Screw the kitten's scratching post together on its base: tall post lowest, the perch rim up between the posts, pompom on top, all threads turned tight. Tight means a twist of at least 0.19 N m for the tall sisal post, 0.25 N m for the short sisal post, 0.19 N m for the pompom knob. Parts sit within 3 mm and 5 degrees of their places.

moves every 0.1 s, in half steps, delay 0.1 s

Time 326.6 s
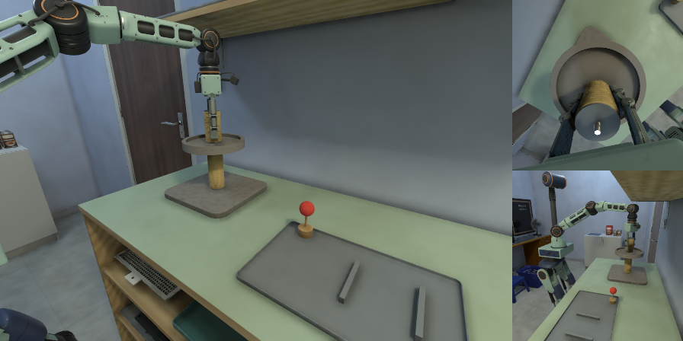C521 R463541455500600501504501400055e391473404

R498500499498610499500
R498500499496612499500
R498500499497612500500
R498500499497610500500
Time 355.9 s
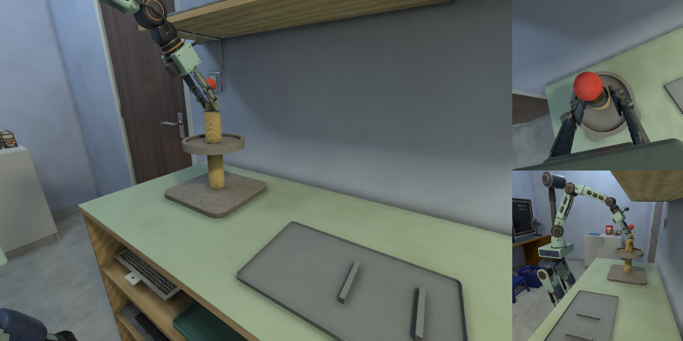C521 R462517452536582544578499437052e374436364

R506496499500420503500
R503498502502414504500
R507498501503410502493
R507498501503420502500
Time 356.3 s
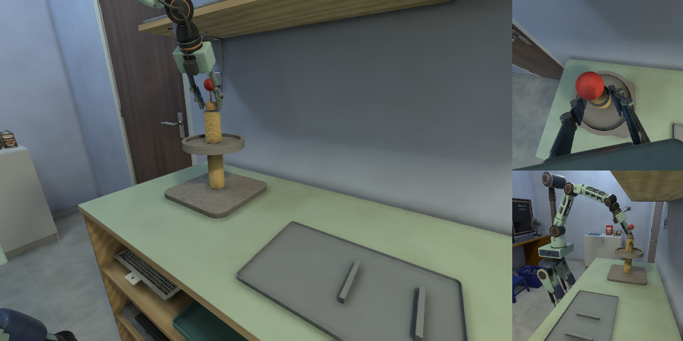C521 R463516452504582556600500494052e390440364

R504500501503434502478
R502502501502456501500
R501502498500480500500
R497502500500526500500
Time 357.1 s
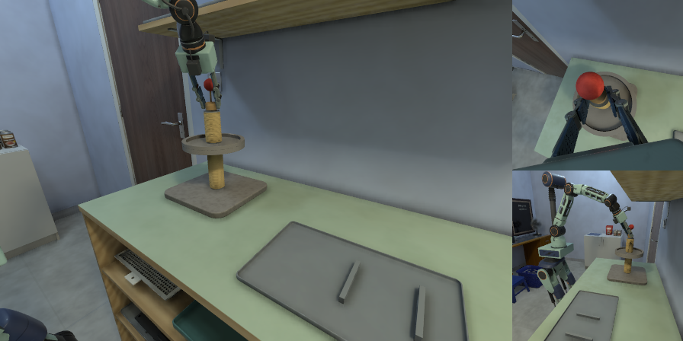C521 R462516452517582555595500470039e383438362

R500504500497578500500
R500504500498576499500e439502533
R503504500498576499500
R504504501497578498500
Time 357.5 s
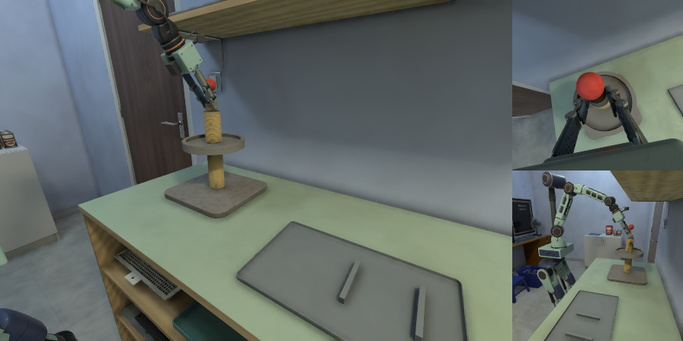C521 R461516453543582538565501424039e370437368

R506502499496582499500
R508502499497590498500
R508500499497602498500
R508500496497578498500
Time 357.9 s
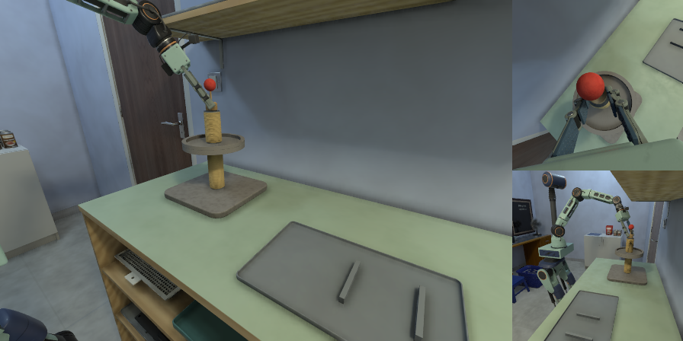C521 R460516454556583503504501400039e360450390

R509500495497540498513
R509500492498514496500
R507502491497506498500
R500502497500468500500
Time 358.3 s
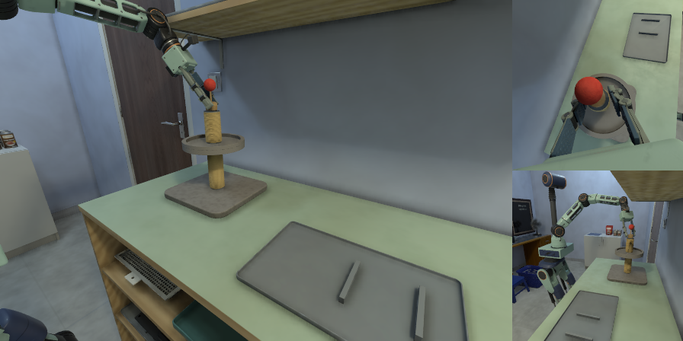C521 R462517453557582491485500401052e361456397

R500500497500420500500
R500498490502400501500
R501500493500406503500
R500502497500414503500
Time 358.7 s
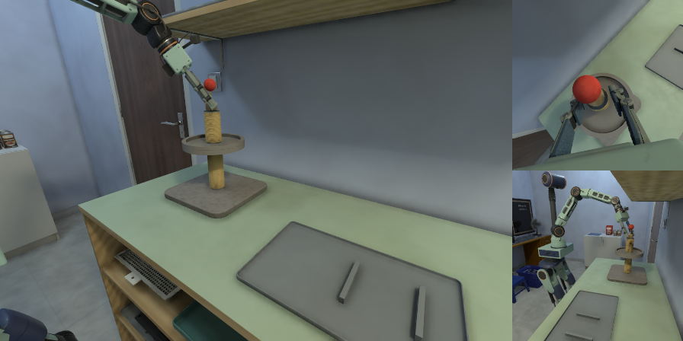C521 R462517452551582526546500411052e366440374

R500498497502422501500
R502496497502426501500
R504498498500426503500e554498473
R504498501502424501500
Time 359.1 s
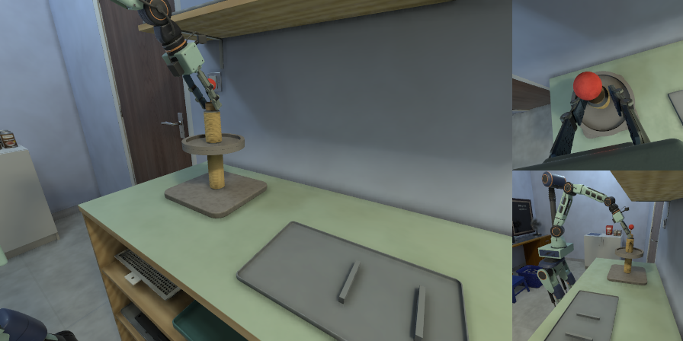C521 R462517451529582549586499449052e378436363

R503500502503414502500
R507498501503410502494
R508498499503418502500
R503500500502434501479
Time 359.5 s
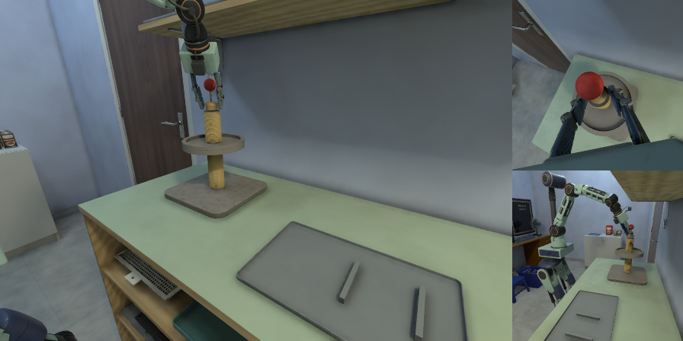C521 R464516452495582557600500509046e395443365

R500500500502458501500
R500500500502480501500
R497500500500526500500
R494502501498574499500
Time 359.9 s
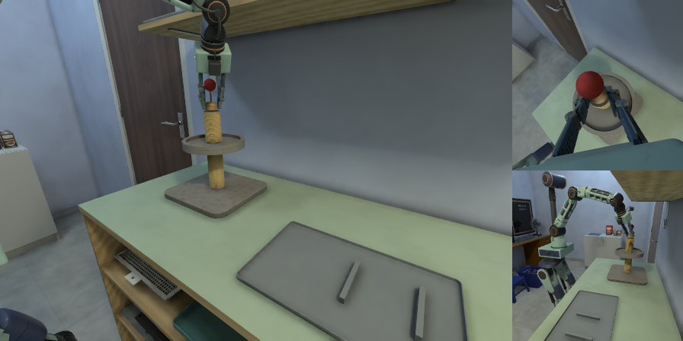C521 R464516452488582556598500520039e399445366

R494502501498594499500
R496502502498588499500
R497504500497580500500
R499504502497576500500
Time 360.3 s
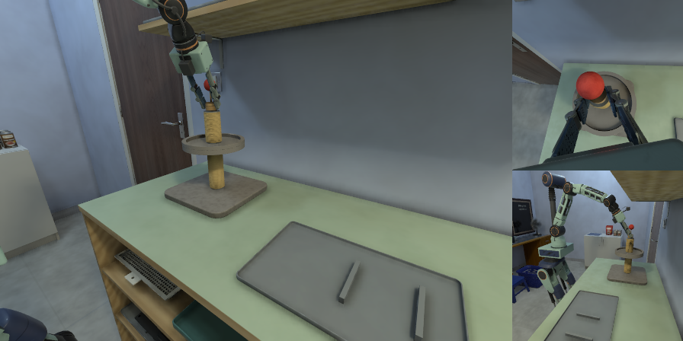C521 R462516452525582551590500456039e380436362

R502504501498576499500
R502504501498576499500e441512553
R504502501498578499500
R507502501498580499500
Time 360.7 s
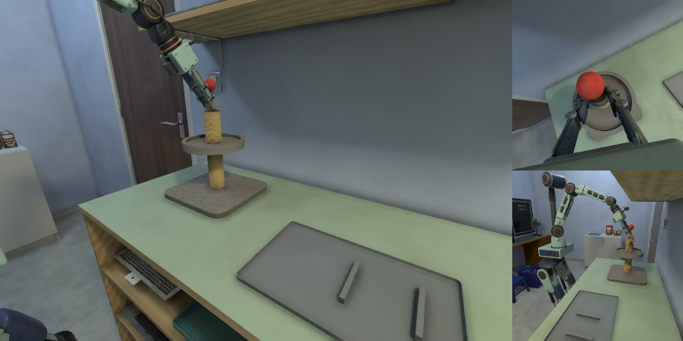C521 R461516453548582530553501415039e367438372

R508500499498590499500
R510500500498600496500
R510500497498578496500
R509500495498540496513
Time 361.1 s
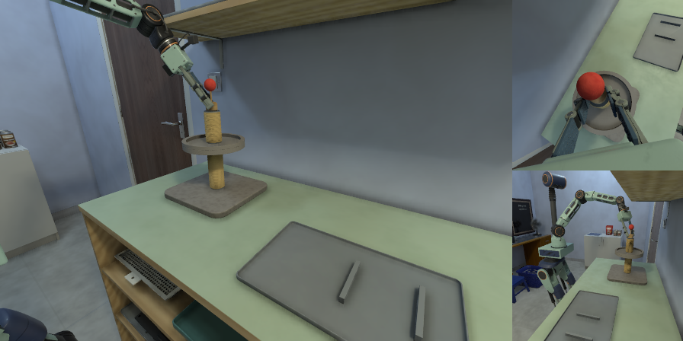C521 R460517455556582496492500400039e361453394

R510500490498514499500
R506500492498506499500
R501502498498470499500
R500502497500420500500
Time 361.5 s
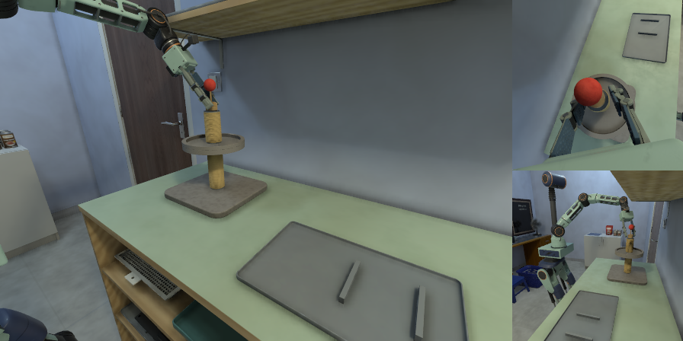C521 R462517454557582496494500400052e361453393

R500500490500400503500
R499500492500408503500
R500502497500416503500
R500500497502420501500
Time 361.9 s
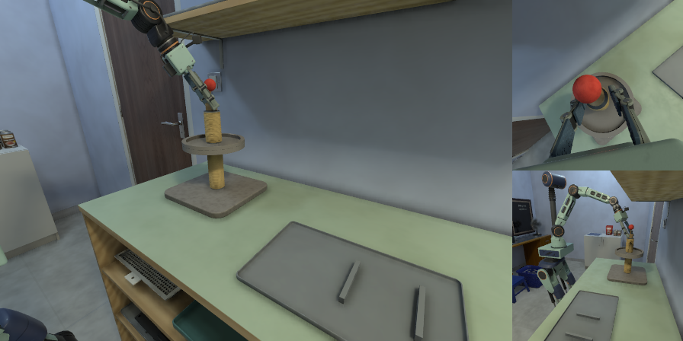C521 R462517453546582533558500418052e369438370

R504496495502422501500
R504498498502426501500
R504498501502422501500e560510488
R503500500502416504500
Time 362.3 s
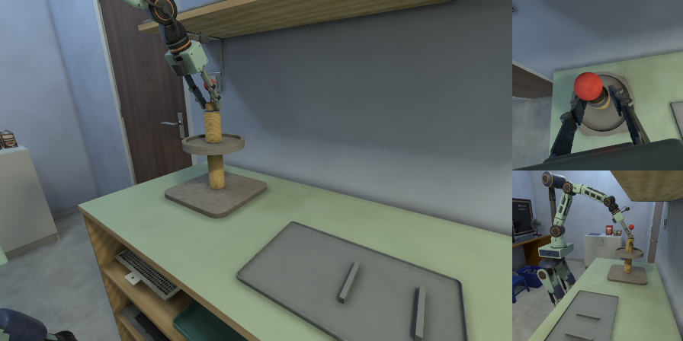C521 R463517451522582552593499462052e381437362

R503498502502410504494
R507498501503420502500
R504498501503434502479
R502500501502456501500
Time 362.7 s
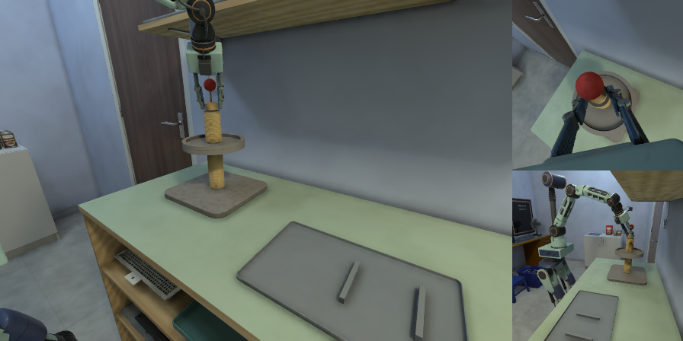C521 R464516452489582556598500520040e399445366

R500502500502478501500
R500502500502492501500
R500502500500498500500
R498502499500500500491
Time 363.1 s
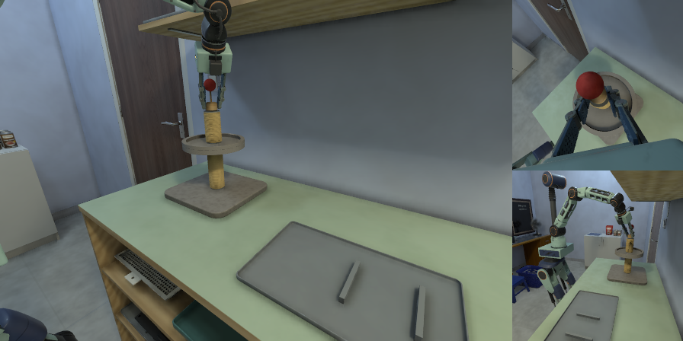C521 R464516452483582555595500530038e403448367

hold
R500502500500502500500
R497502500498536499500
R494502498498578499500
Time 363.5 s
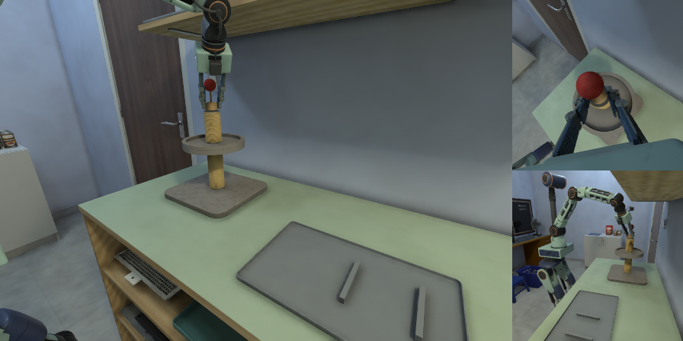C521 R464516452488582556598500520038e399445366

R494502498498592499500
R496504499497588500500
R498504499496580499500
R500504500496576499500
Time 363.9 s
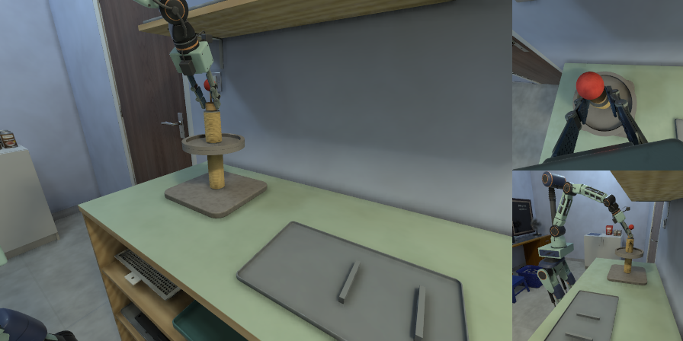C521 R462516452525582552590500456038e380436361

R501504498498572499500
R504504498498572499500e443510547
R504504498498578499500
R507502498497582498500
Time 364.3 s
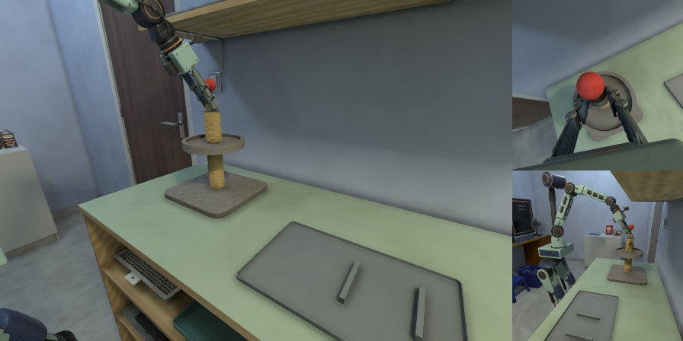C521 R461516453548582532554501416038e368438370

R508502499497590498500
R510500497497600498500
R509500495497582498500
R509500492498542496513
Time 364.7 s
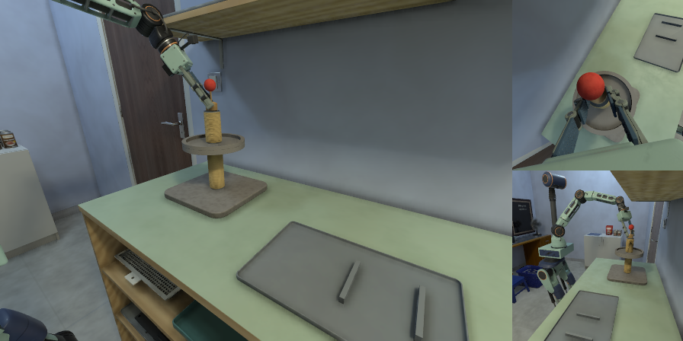C521 R460516455556583497493501400038e361452393

R510500490497516498500
R509500489497508498500
R504500495498474499500
R501502496500424500500
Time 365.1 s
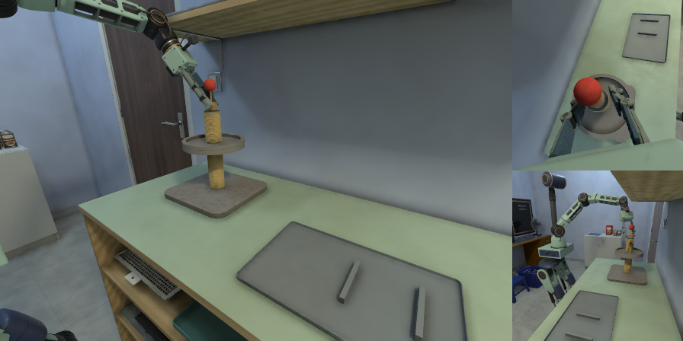C521 R462517453557582495493499400051e361453393

R499500492500402503500
R499498492500408503500
R501500496500416503500
R501500496500422503500
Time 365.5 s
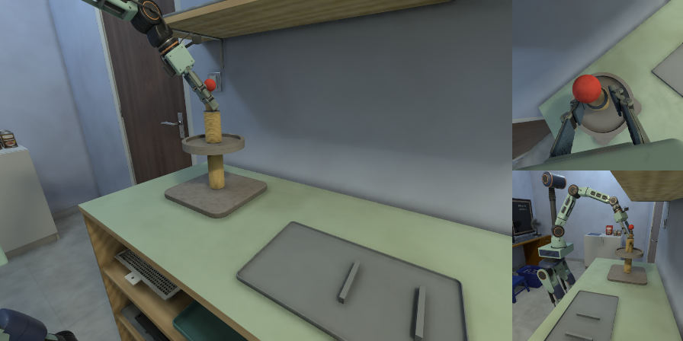C521 R462517452547582532557500418051e369438370

R502498497502426501500
R503498500502426501500
R503496500502422501500
R504496501502416501500
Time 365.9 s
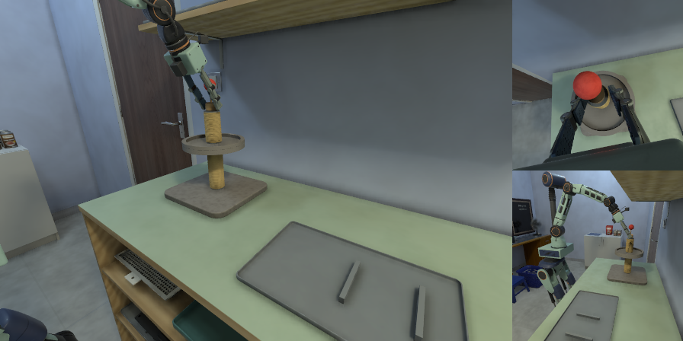C521 R462517451523582552591499460051e381437361

R506496502503410502494e583532517
R506498502503416502500
R506500502503430502481
R503500500502454501500
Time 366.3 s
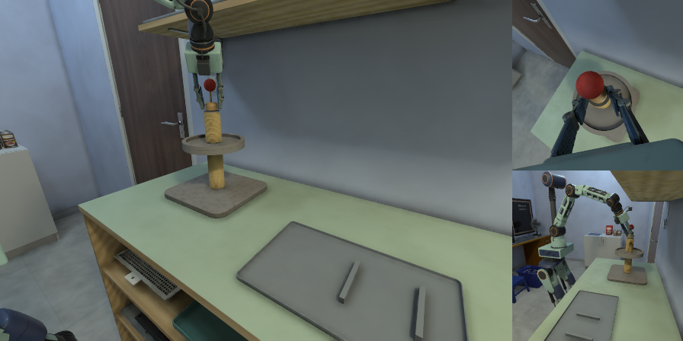C521 R464517451490582556598500518040e398445365

R501498498502474501500
R497498500500516500500
R494500501500566500500
R493500499498592499500
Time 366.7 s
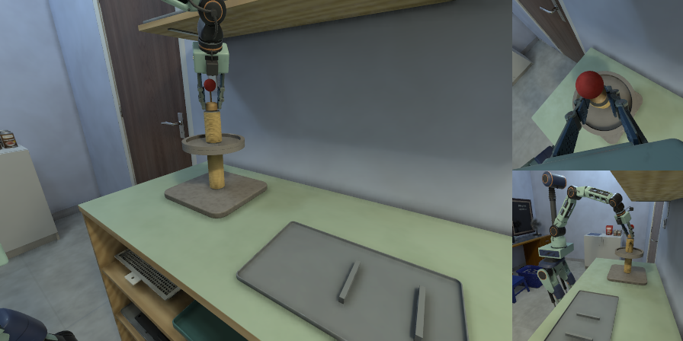C521 R463517451496582557600500506039e394442364

R496500499498590499500
R497502500498582499500
R500502500498576499500
R502502501498572499500
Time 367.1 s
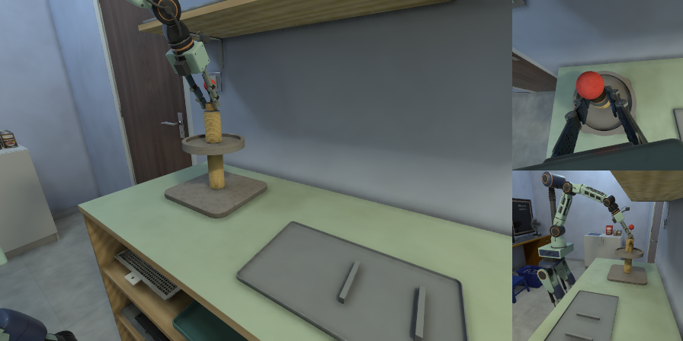C521 R462517452531582548584500446039e377436362

R503502500498572499500
R506502499498576499500
R506500499498580499500e445532584
R508500499498588499500
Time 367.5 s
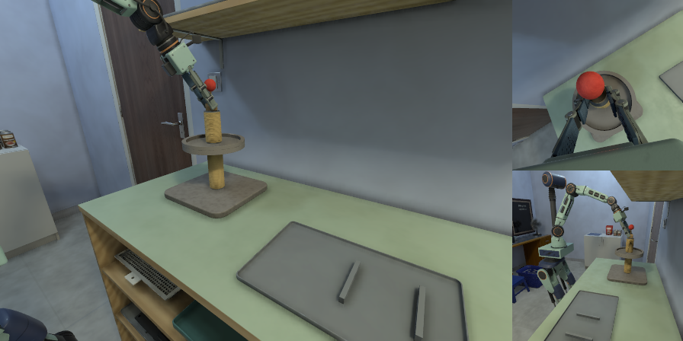C521 R460517453550582526544501410039e366439374

R511498499498600496500
R511498496498588496500
R509500495498550496500
R510498490498520496513
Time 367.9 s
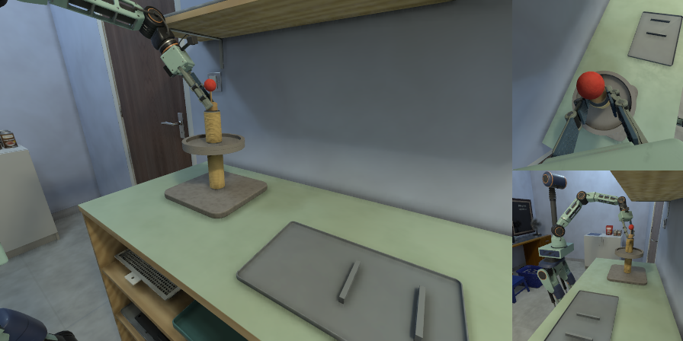C521 R460517455556582494489500401039e362453394

R510498490498510499500
R505502494499484502500
R500504497499434502500
R498500493500404500500
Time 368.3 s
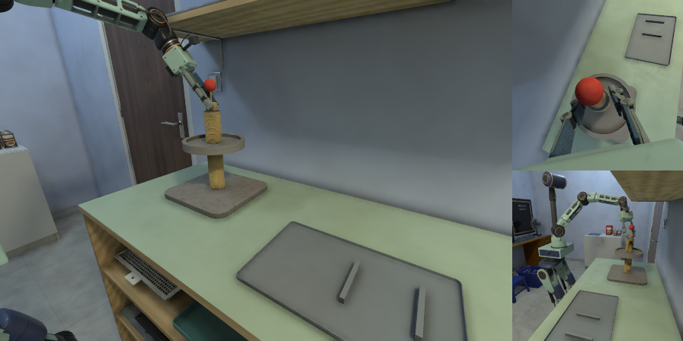C521 R462517453557582503506499400052e362448388

R497500490502404501500
R501502496500414503500
R501502498500420503500
R502498497502424501500
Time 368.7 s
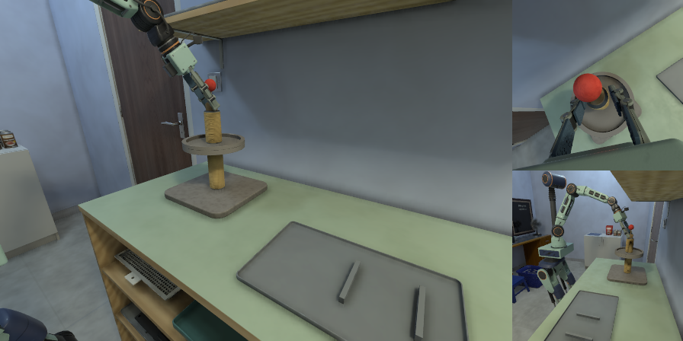C521 R462517452543582537566499425052e372437367

R502498497502428501500
R503498500500426503500
R503498502502418504500e567518499
R504500501502410504500
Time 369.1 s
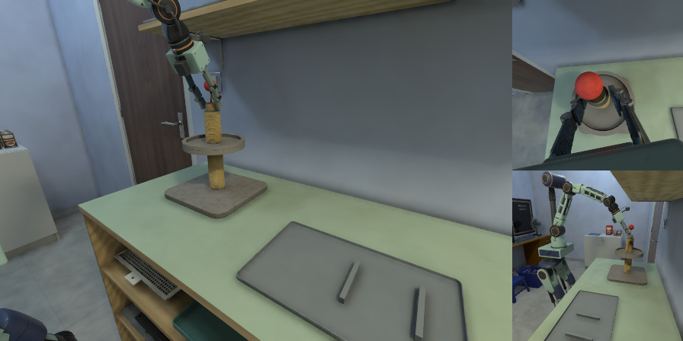C521 R463517451517583554596499471052e384437361

R506498502503414502494
R504498501503428502500
R502500501503448502480
R502502501502470501500
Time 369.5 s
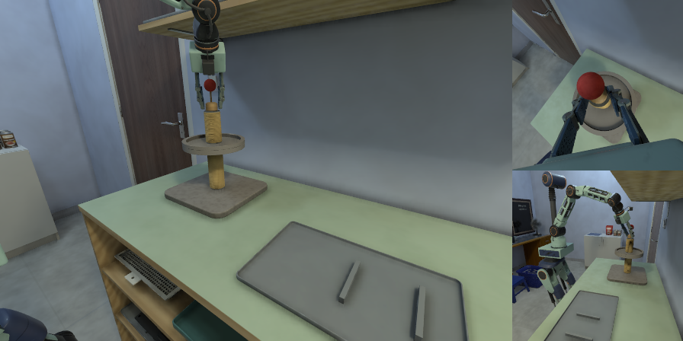C521 R464516451487582555597500524040e400446365

R500500500502506501500
R494502501500556500500
R493502499498588499500
R494502501498592499500
